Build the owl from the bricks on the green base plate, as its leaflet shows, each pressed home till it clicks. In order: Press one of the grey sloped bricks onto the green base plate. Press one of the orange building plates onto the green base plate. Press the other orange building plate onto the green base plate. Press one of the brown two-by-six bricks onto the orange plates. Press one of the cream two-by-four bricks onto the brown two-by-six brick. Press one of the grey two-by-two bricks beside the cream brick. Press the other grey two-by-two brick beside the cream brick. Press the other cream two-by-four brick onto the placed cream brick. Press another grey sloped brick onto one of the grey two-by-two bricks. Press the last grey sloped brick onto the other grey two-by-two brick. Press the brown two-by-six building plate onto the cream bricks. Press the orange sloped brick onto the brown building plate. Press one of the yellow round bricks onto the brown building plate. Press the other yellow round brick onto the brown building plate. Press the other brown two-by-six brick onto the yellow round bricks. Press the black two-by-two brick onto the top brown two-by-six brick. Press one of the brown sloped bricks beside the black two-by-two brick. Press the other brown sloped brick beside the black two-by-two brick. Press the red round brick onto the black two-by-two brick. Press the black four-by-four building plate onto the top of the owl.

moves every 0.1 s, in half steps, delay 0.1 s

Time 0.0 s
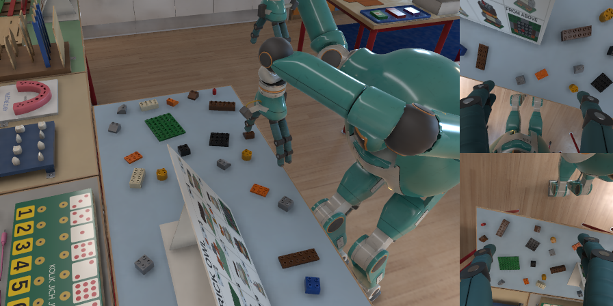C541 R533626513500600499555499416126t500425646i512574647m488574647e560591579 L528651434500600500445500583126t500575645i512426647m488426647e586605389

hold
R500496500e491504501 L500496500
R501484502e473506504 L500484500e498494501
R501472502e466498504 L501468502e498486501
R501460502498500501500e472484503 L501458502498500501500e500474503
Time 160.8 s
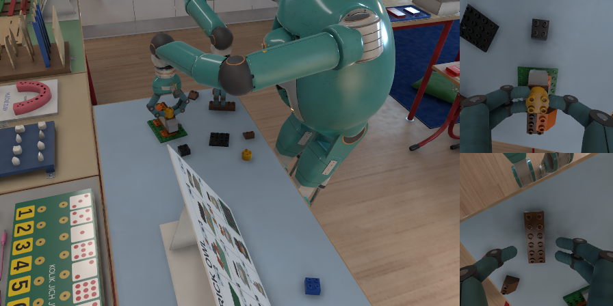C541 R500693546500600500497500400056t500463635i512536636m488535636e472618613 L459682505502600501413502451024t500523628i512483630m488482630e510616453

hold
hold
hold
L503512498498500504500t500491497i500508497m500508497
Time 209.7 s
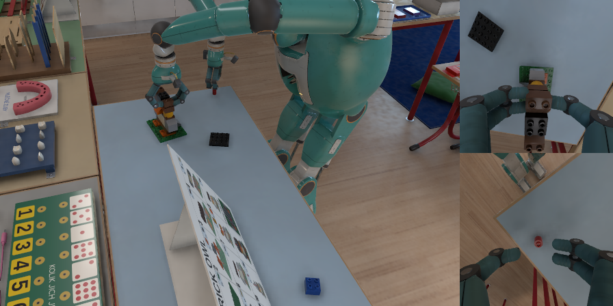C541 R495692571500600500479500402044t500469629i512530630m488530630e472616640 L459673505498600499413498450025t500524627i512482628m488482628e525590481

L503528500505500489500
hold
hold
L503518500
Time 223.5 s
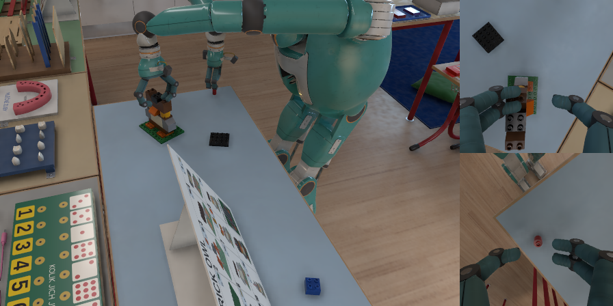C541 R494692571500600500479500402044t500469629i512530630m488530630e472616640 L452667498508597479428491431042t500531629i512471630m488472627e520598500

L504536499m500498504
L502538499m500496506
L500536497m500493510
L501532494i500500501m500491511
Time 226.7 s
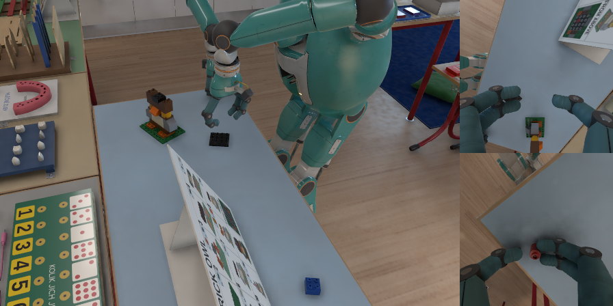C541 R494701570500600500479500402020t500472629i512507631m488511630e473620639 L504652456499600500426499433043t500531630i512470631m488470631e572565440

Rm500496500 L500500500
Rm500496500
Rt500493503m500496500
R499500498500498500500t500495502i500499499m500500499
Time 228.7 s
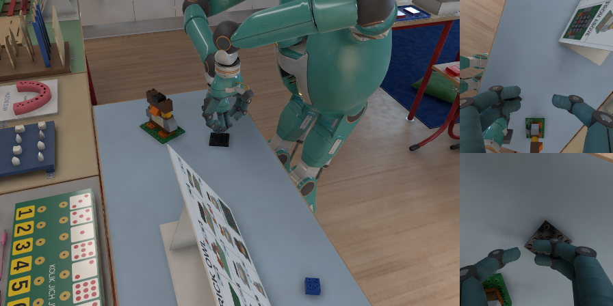C541 R497695502500600501565501424018t500468630i512504630m488504630e479621572 L504652456499600500426499433043t500531630i512470631m488470631e572565440

Rt500506501i500495497m500494497
Rt500506498i500496497
hold
R500500500t500495499i500504503m500505503
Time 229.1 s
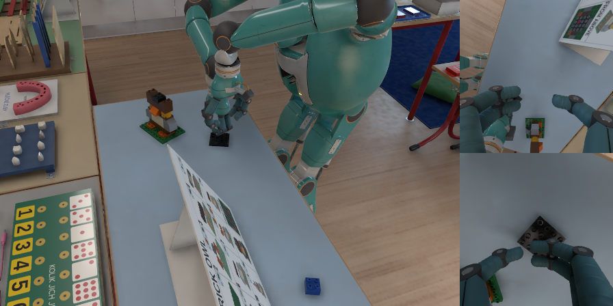C541 R497695500499600500566501425008t500474630i512499627m488499628e479621571 L504652456499600500426499433043t500531630i512470631m488470631e572565440

Rt500495500m500505503
Rt500496499
Rt500499499 L500498500
hold
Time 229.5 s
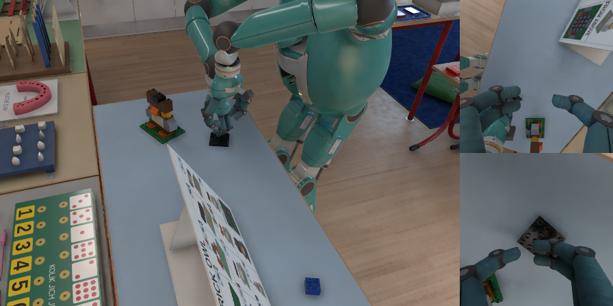C541 R497695500499600500566501425017t500469630i512503630m488503630e480621571 L504652456499600500426500433043t500531630i512470631m488470631e572565440

hold
Rt500498503
Rt500500503i500497498m500497498
Rt500504502i500495497m500495497
Rt500506500i500495497m500495497
Rt500505499
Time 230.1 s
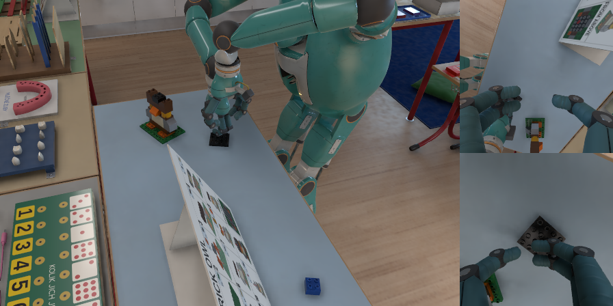C541 R497695500499600500566501425011t500471632i512500628m488500628e480621571 L504651456499600500426499433043t500531630i512470631m488470631e572565440

Rt500503498
hold
hold
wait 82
R498500511
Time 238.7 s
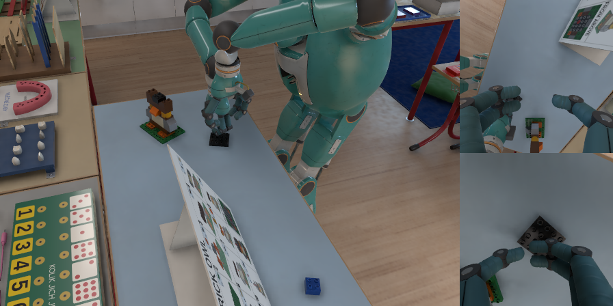C541 R497695500499600500566501425007t500474630i512498628m488498628e479621571 L504651456499600500426500433043t500531630i512470631m488470631e572565440

R497498527500498500500t500499500i500505501m500505501
R494494551t500495501i500519504m500519504
R491492573500496500500t500492503i500527505m500528505
R487492595500494500500t500493501i500528503m500529503
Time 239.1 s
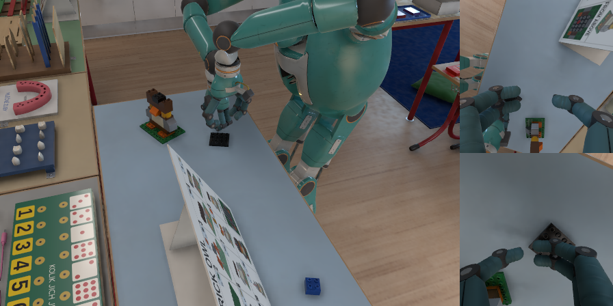C541 R496694511499600500568500426025t500470631i512512631m488513631e474621581 L504651456499600500426500433043t500531630i512470631m488470631e572565440

R487492613500494500500i500520501e462482601
R485494621502494499500i500512500m500511500
R485496624502494499500
R485500624502492499500
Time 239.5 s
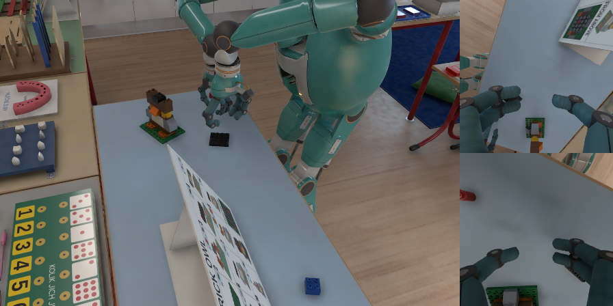C541 R494693534500600500571500429048t500466631i512532632m488532632e468618598 L504651456499600500426500433043t500531630i512470631m488470631e572565440

R487500620500492500500
R490500603
R492500582502496499500
R493502556
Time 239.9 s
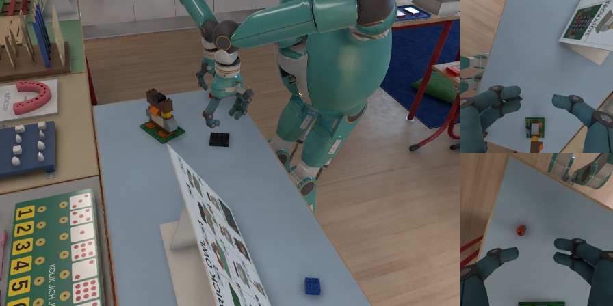C541 R491692560500600499574499433050t500466631i512533632m488533632e468613628 L504651456499600500426500433043t500531630i512470631m488470631e572565440

R494500533
R498500514
hold
hold
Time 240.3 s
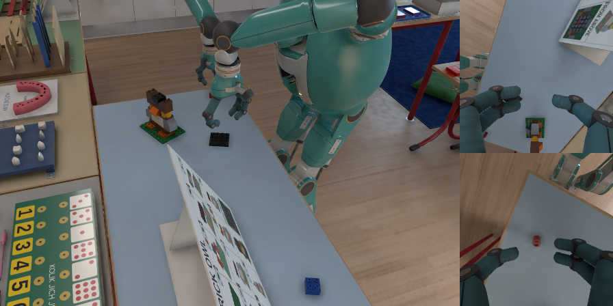C541 R491692564500600500574500433050t500466631i512533632m488533632e469612633 L504651456499600500426500433043t500531630i512470631m488470631e572565440

R500502500t500505499i500495499m500496499
hold
R500502500
R499502498t500504499i500495499m500496499
R498504501t500507499i500494499m500494499
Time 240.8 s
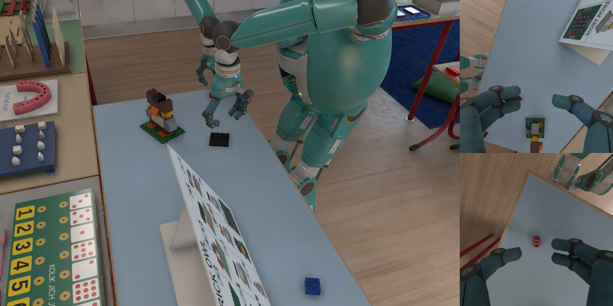C541 R491693564500600500574500433040t500471630i512528631m488529631e469612633 L504651456499600500426500433043t500531630i512470631m488470631e572565440

Rt500506500
R500502500t500503500i500495500m500495500
R500502500t500501500i500495500m500495500
R500504500t500501500i500495500m500495500e499496496
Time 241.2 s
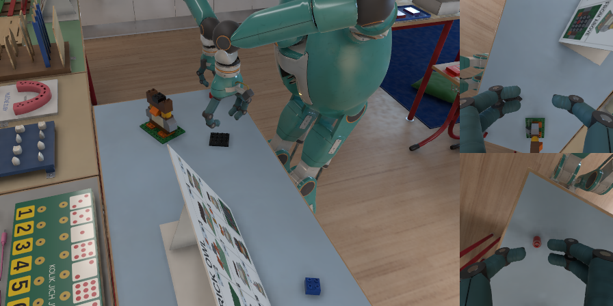C541 R491693565500600500574500433029t500476629i512522631m488523631e469612633 L504651456499600500426499433043t500531630i512470631m488470631e572565440

R500508500t500502500i500495500m500495500
R499516498t500503500i500495500m500495500
R500526500t500504500i500495500m500495500
R500530500t500504500i500495500m500495500
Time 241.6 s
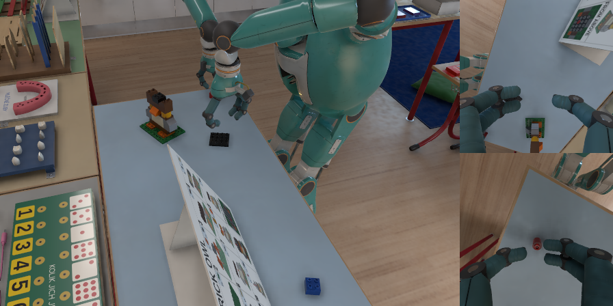C541 R491697565500600500574500433020t500479630i512516631m488517631e469614632 L504652456499600500426500433043t500531630i512470631m488470631e572565440

R500528500t500504500i500495500m500495500
R500518500t500504500i500495500m500495500
R500510500t500504500i500495500m500495500
Rt500504500i500495500m500495500
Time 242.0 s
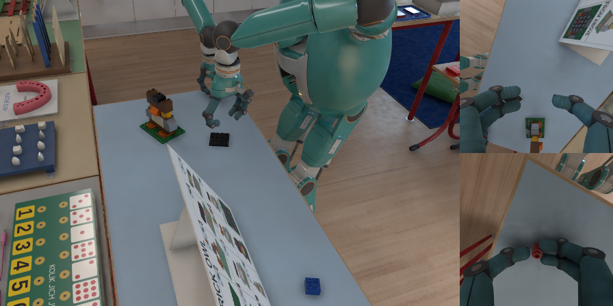C541 R491701565500600500574500433010t500484630i512510631m488511631e470617631 L504651456499600500426500433043t500531630i512470631m488470631e572565440

Rt500505500i500495500m500495500
Rt500500499i500500499m500499499
Rt500503497i500498498m500498498
Rt500506496i500496497m500495497
Rt500508496i500494497m500494497
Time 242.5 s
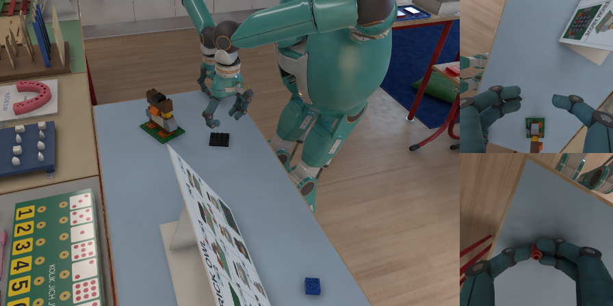C541 R491701565500600500574500433007t500485629i512509630m488510631e470617631 L504651456499600500426500433043t500531630i512470631m488470631e572565440

hold
Ri500493497m500493496
Rt500505498i500495498m500494497
R500496500
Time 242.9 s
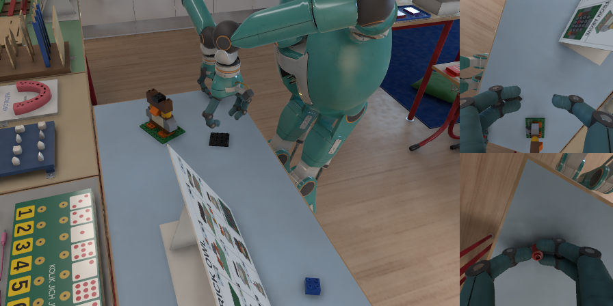C541 R491701565500600500574500433006t500486629i512508630m488510631e470617631 L504651456499600500426500433043t500531630i512470631m488470631e572565440

R499494498
R499492488
R504492475
R507490451500502500500
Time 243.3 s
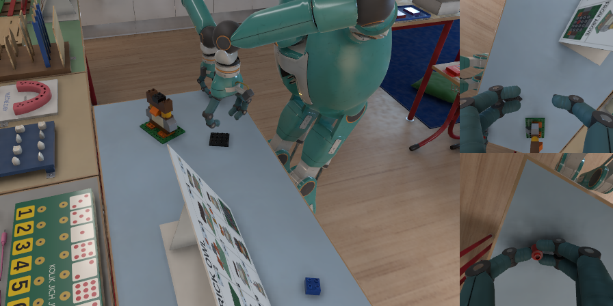C541 R491700563500600500574500433006t500486629i512508631m488510631e469617629 L504651456499600500426499433043t500531630i512470631m488470631e572565440

R507488427500504500500
R512484403500506500500
R514482385501506502500
R516486378501506502500
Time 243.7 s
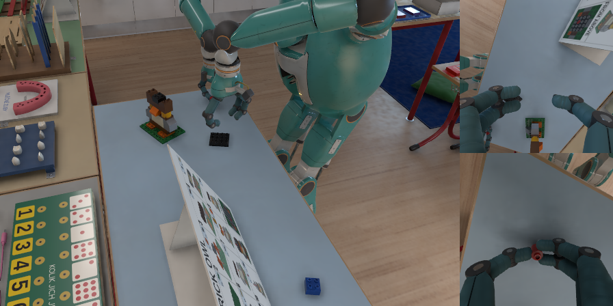C541 R493697545500600500572500431006t500486629i512508631m488510631e468620609 L504651456499600500426499433043t500531630i512470631m488470631e572565440

R515490376500506500500e517506382
R515492376500506500500e526502385
R514496382498506501500e534504392
R513500397498506501500i500495497m500493496
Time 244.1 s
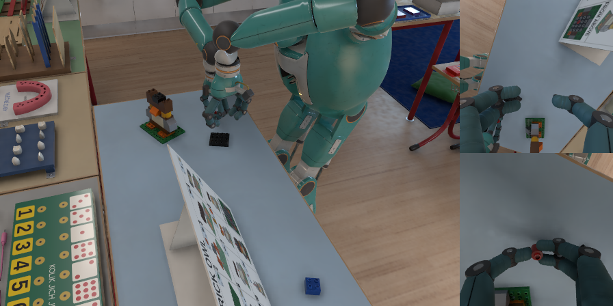C541 R496695518500600501569501427006t500486629i512508631m488510631e473621583 L504651456499600500426499433043t500531630i512470631m488470631e572565440

R511500419t500506497i500494497
R507498444497502500500
R504500468497502500500t500505498i500495497m500494496
R501500484
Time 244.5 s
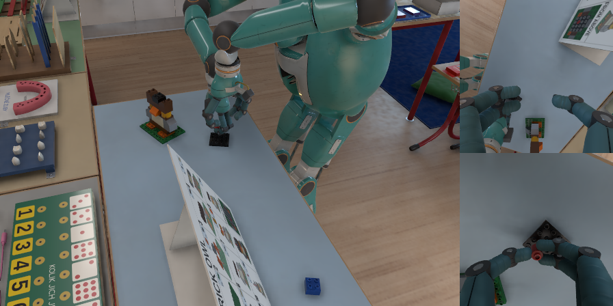C541 R497695502500600501567501426006t500486629i512508631m488509631e479622572 L504651456499600500426499433043t500531630i512470631m488470631e572565440

Rt500504498
hold
hold
R501508504493502497500
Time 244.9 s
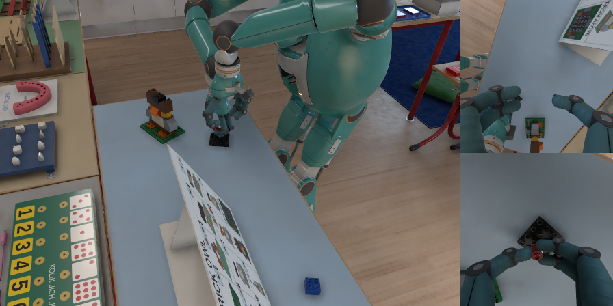C541 R497695500500600500567500425006t500486629i512508630m488509631e480622571 L504651456499600500426500433043t500531630i512470631m488470631e572565440

R501516509487500492500
R501514509488500494500
R499510506493500497500
hold
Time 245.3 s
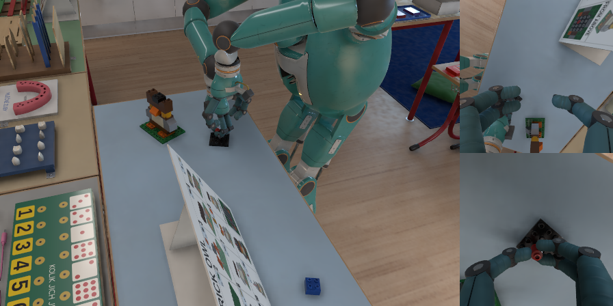C541 R498698502503600492566492425006t500486629i512508630m488509631e477625577 L504651456499600500426500433043t500531630i512470631m488470631e572565440

R500502500
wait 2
R500502500
R499504498
R499506498
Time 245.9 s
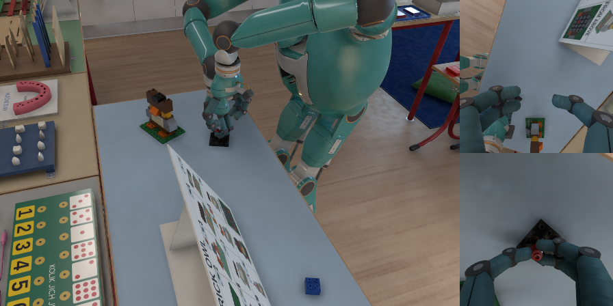C541 R498698502503600492566492426006t500486629i512508630m488509631e478625577 L504651456499600500426499433043t500531630i512470631m488470631e572565440

R499506498
R497506500
R496506498
R499508498
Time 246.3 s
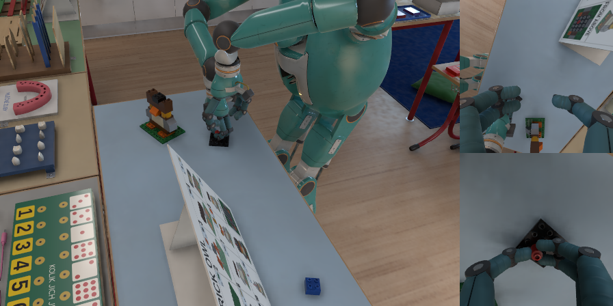C541 R498699501503600492566492426006t500486629i512508630m488509631e478626577 L504651456499600500426500433043t500531630i512470631m488470631e572565440

R500512500t500505499
R501514502t500506498m500493496
R501512502
R502512503t500507498i500494498m500492496 L499500498
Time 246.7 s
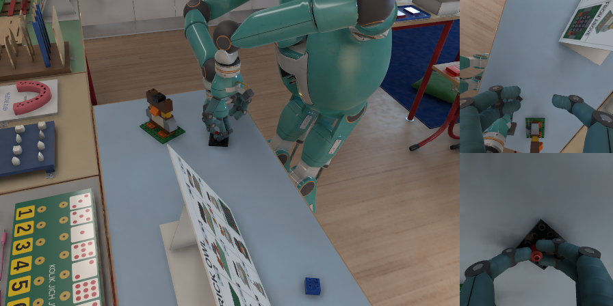C541 R497701501503600492566492426006t500486629i512508630m488509630e478626577 L504651456499600500426499433043t500531630i512470631m488470631e572565440

hold
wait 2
R502504503
R501496502
R501488502502500499500
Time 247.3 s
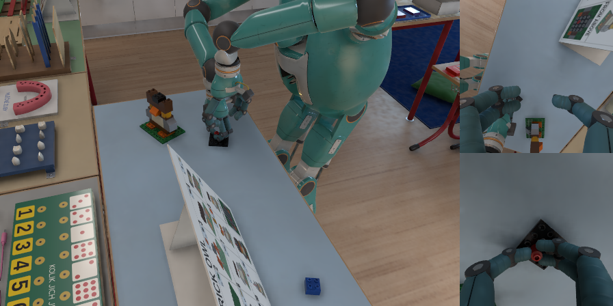C541 R497700501503600492566492426005t500486629i512508630m488509631e478626577 L504652456500600500426500433043t500531630i512470631m488470631e572565440

R500480500t500505498i500495497m500493495
R500476500t500504498i500496497
R498472501
R490452503500496500500
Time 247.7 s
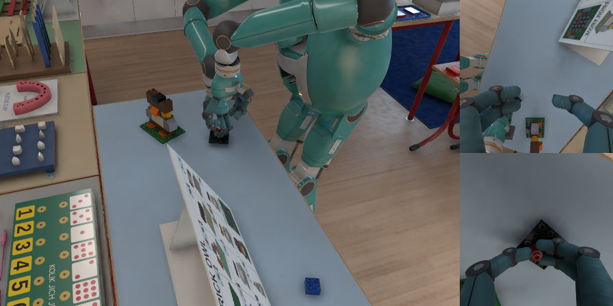C541 R497696501504600493566492426005t500486630i512508631m488509631e477624577 L504651456499600500426499433043t500531630i512470631m488470631e572565440

R476430505500488500500e484452509
R453406509500476500500
R430392513500466500500
R405396518502454499500
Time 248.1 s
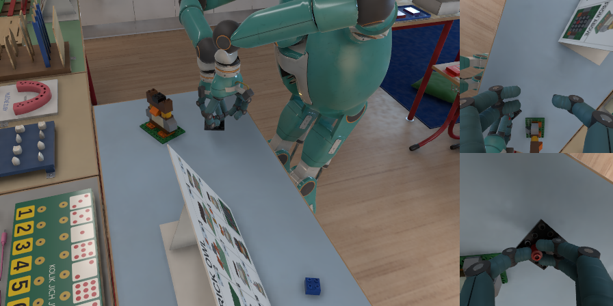C541 R489679503504600493575492435006t500486629i512508631m488509631e473611581 L504651456499600500426499433043t500531630i512470631m488470631e572565440

R387408521502446499500m500494496
R383430522500442500500t500505498i500495497m500493495
R385454521500444500500t500506498
R400476518500450500500t500507497i500494496m500492494
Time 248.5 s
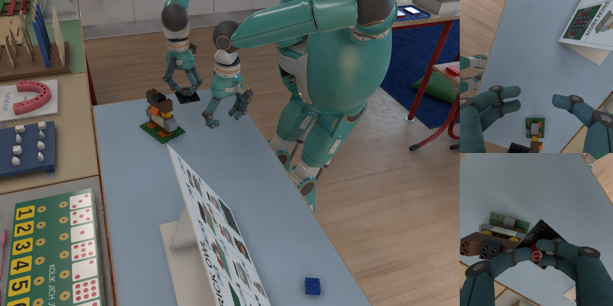C541 R465661508507600496595492469005t500486629i512507631m488509631e471603584 L504651456499600500426500433043t500531630i512470631m488470631e572565440

R419492514500458500500
R444504511500472500500
R467510506498484501500t500505498i500495496m500493495
R486518500500492503500t500504499i500496497m500494496
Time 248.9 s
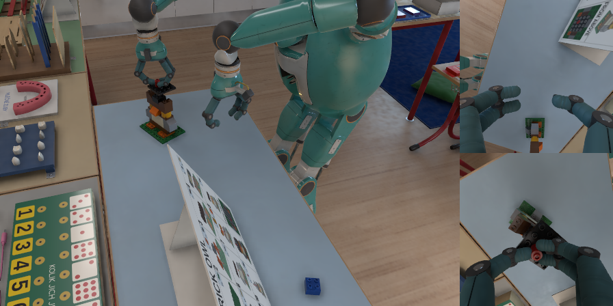C541 R449659511508600498600492495005t500486629i512508631m488509631e472602582 L504651456499600500426499433043t500531630i512470631m488470631e572565440

R494522499
R500514500
hold
hold
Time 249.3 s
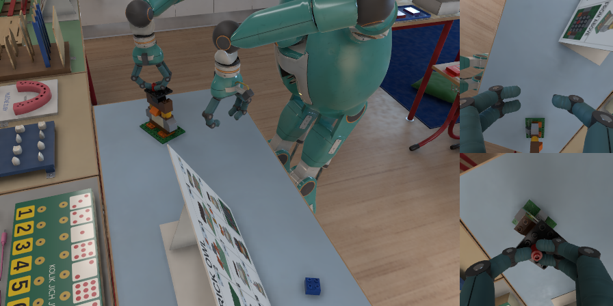C541 R448662511507600498600493497006t500486630i512508631m488509631e472604581 L504651456499600500426500433043t500531630i512470631m488470631e572565440

R500502500
hold
R499508506
R495514511501500502500
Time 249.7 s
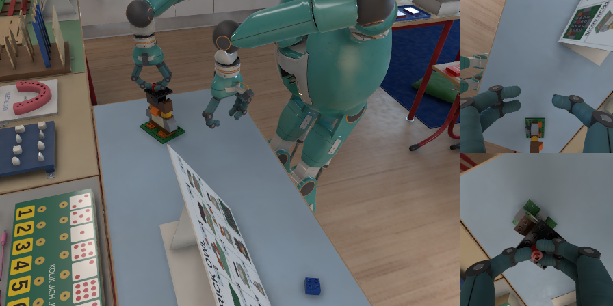C541 R448663511507600498600493497006t500486630i512508631m488509631e471604582 L504651455499600500426499433043t500531630i512470631m488470631e572565440

R497514510
R500510503
R500504500
hold
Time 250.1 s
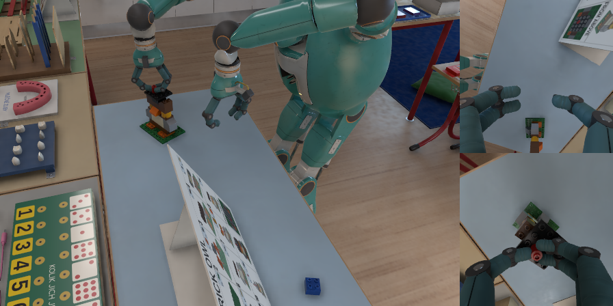C541 R447665513506600498600494497006t500486630i512508631m488509631e471605583 L504651456499600500426500433043t500531630i512470631m488470631e572565440

hold
R500502500
R502504499
R500506497e501494494
R500504497e500494493
R499506496m500493495
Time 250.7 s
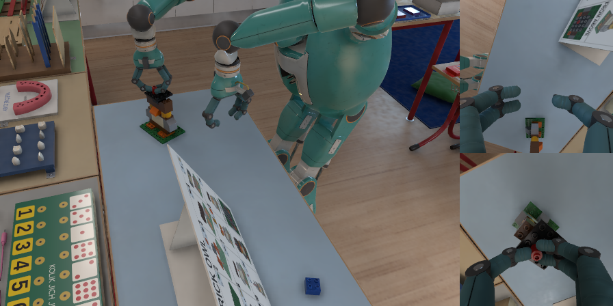C541 R447666512506600498600494497006t500486630i512508630m488509631e471605582 L504651456499600500426499433043t500531630i512470631m488470631e572565440

R500508497
R500510497
R500512500t500505498i500495497
R500514500t500507497m500492495
